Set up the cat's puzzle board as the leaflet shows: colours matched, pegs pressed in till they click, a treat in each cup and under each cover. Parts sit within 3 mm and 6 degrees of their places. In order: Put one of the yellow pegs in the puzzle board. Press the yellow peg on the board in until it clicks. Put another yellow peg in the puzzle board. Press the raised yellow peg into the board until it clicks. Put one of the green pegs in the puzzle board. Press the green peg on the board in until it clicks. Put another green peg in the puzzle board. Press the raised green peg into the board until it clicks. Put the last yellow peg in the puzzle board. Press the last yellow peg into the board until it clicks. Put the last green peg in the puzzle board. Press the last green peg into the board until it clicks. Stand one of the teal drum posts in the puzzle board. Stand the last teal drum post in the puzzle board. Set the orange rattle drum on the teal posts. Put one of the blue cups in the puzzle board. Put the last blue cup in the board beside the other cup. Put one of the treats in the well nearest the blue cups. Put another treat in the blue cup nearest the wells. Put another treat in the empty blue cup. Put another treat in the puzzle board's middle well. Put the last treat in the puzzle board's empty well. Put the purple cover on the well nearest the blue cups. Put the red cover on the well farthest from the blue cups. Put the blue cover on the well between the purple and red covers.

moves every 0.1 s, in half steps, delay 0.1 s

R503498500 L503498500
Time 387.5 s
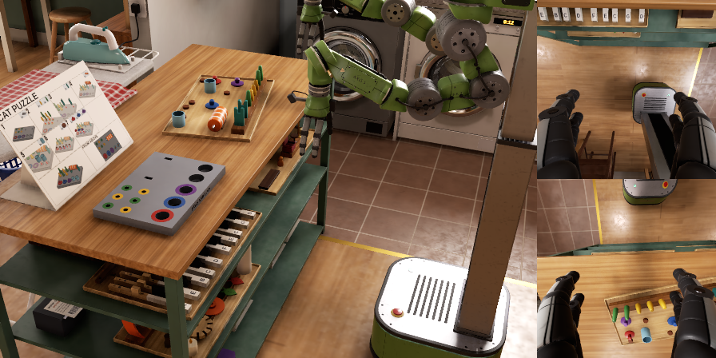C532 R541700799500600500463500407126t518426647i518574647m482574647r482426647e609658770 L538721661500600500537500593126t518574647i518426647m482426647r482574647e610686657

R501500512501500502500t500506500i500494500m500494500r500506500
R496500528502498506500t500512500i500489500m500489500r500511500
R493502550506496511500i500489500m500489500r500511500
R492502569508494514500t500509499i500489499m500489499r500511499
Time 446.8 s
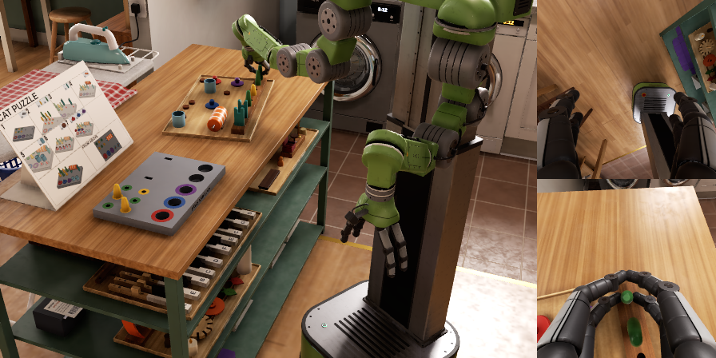C532 R496735833522581555593500463000t518495645i518505645m482515646r482486646e525688733 L561721533500600500441500581126t518574647i518426647m482426647r482574647e603686590

R502470499t500498500i500502500m500495499r500505499
R502472499t500498500r500505498
R502482499r500506498
R503490500t500505498i500492497m500487495r500514495
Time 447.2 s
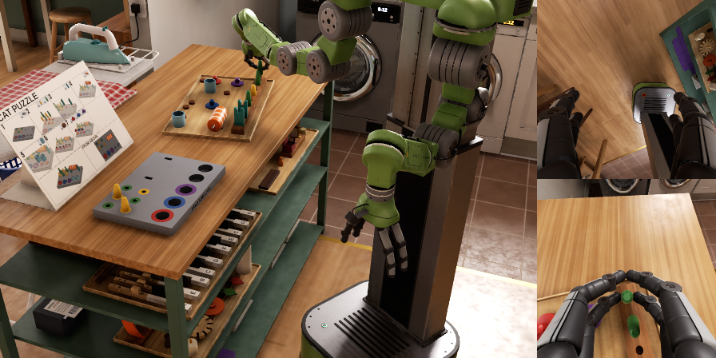C532 R496729833521581555593500463000t518492645i518507645m482516647r482485647e524687734 L561721532500600500441500581126t518574647i518426647m482426647r482574647e603686590

Rt500518490i500476485m500470484r500530484
Rt500527482i500463472m500457471r500543471
Rt500521486i500470479m500462477r500537477
Rt500514491i500479487m500471485r500529484
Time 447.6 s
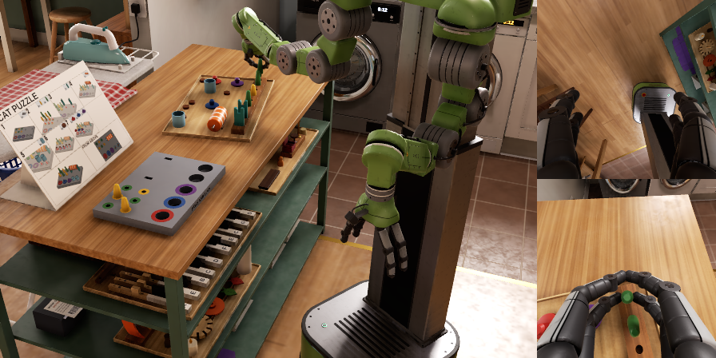C532 R496729833521581555593500463000t518495644i518504643m482515646r482487646e524686734 L561721533500600500441500581126t518574647i518426647m482426647r482574647e603686590

Rt500510493i500483490m500474487r500525487
R503496498t500503497i500492495m500481492r500518492
R503492498t500493501i500507501m500492498r500507498
R502490499t500488502i500515504m500499500r500501500
R499482498i500515504m500499500r500501500
R490456493500496500500t500493502i500510503
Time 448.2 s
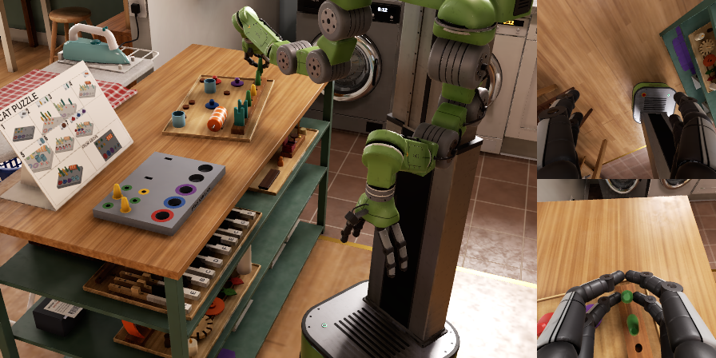C532 R496728833521581555593500463005t518488644i518509644m482516647r482485647e524686734 L561721533500600500441500581126t518574647i518426647m482426647r482574647e603686590

R474434485497492500500t500499501i500503501m500497499
R449428469496484498500t500501501i500499500
R428438454496480498500t500502500i500498500m500496499r500503499
R416456443496476498500t500502500i500498500
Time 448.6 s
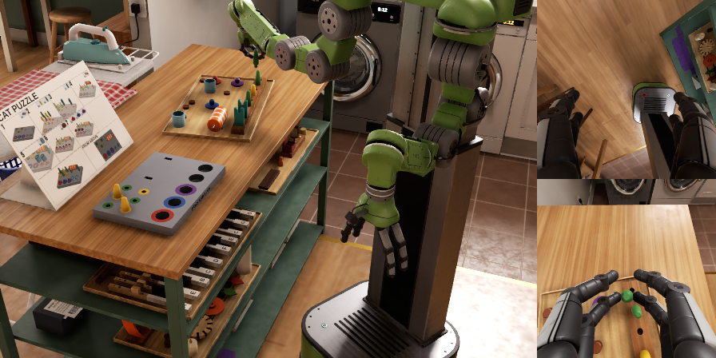C532 R490717829518581555595499469020t518482646i518518647m482516647r482484647e522682733 L561721533500600500441500581126t518574647i518426647m482426647r482574647e603686590

R413470438496474498500i500498500m500495499r500504499
R414478433496472498500
R417482427498472497500t500501501m500495499
R421488422498472497500i500499500m500495499r500505498
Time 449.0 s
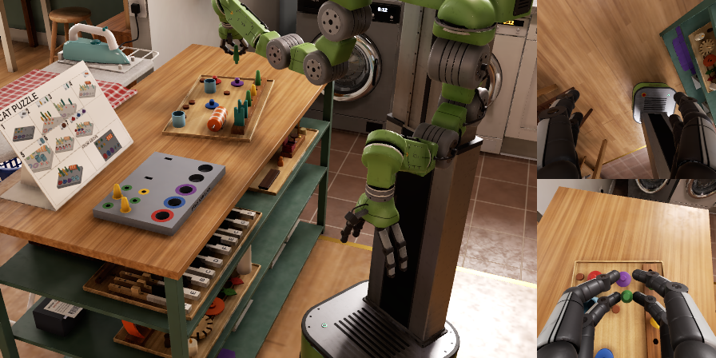C532 R471710817510582556599497487016t518484646i518516647m482516647r482484647e516679728 L560721532500600500441500581126t518574647i518426647m482426647r482574647e603686590

R426492418496472498500i500499500m500494498
R430494415497472500500t500501500i500498500r500506498
R432494411497470500500t500501500i500499500r500506498
R435498408497470500500m500494498
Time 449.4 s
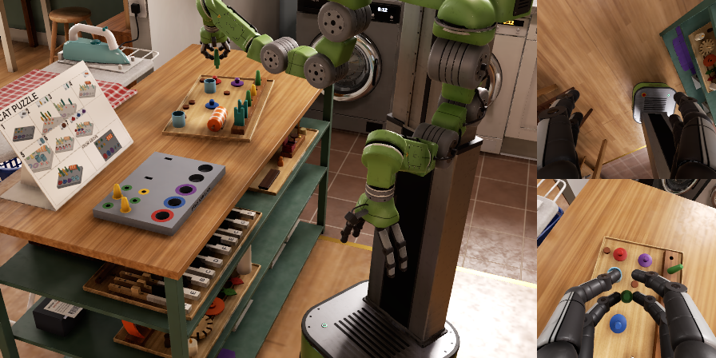C532 R454708800500583556600495508014t518485647i518515647m482515647r482484647e512680720 L560721532500600500441500581126t518574647i518426647m482426647r482574647e603686590

R440498408497472500500r500507498
R445500404497472500500m500493498
R449500400497470500500
R454502399497470500500m500493497r500508497
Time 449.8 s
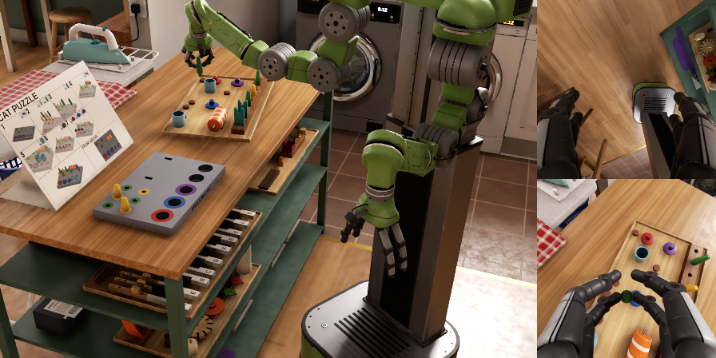C532 R440708780489584553596494529012t518486647i518514647m482515647r482484647e511681711 L560721532500600500441500581126t518574647i518426647m482426647r482574647e603686590

R458502399497472500500
R461504396497470500500m500492497
R465504394499470498500r500508497
R466504393500470500500m500492497
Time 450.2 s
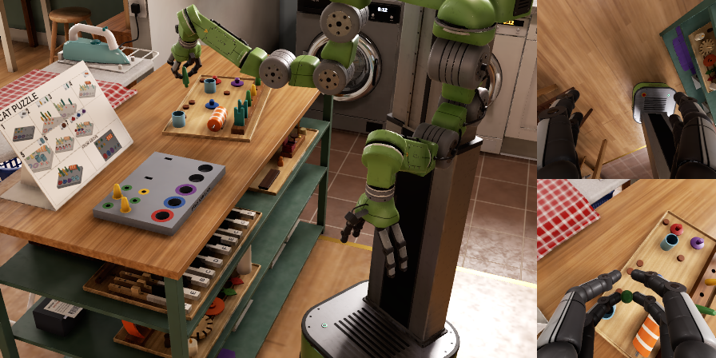C532 R430709758478585549587494549012t518486647i518514647m482515647r482485647e511684702 L560721532500600500441500581126t518574647i518426647m482426647r482574647e603686590

R471502392498470501500r500509497
R475504391498470501500
R477504390498470501500m500491497
R481506392498470501500
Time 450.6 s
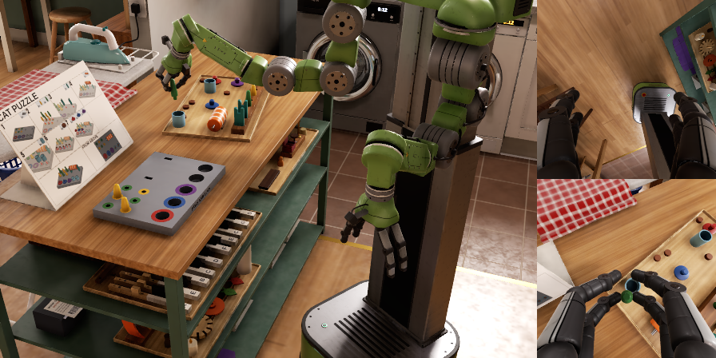C532 R423710735468585543574494567012t518486647i518514647m482515647r482485647e513686694 L560721532500600500441500581126t518574647i518426647m482426647r482574647e603686591

R482504391498470501500
R484506389497470500500r500510497
R484506389498470501500m500490496r500510496
R488508391498470501500
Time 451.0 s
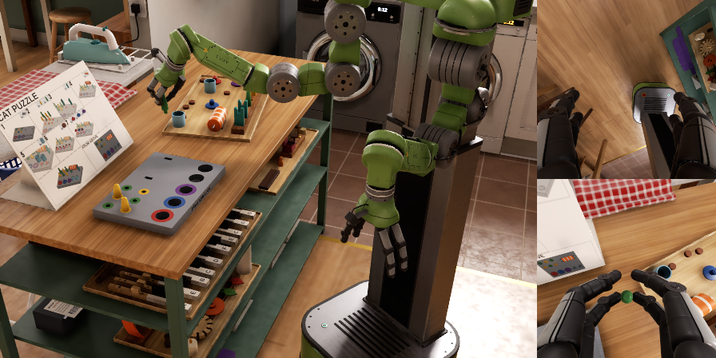C532 R417711708459585533556495583012t518486647i518514647m482515647r482485647e515688685 L561721532500600500441500581126t518574647i518426647m482426647r482574647e603686591

R491508389497470502500
R491506389497470502500r500511496
R491506389498470504500
R491504389498470504500m500489496
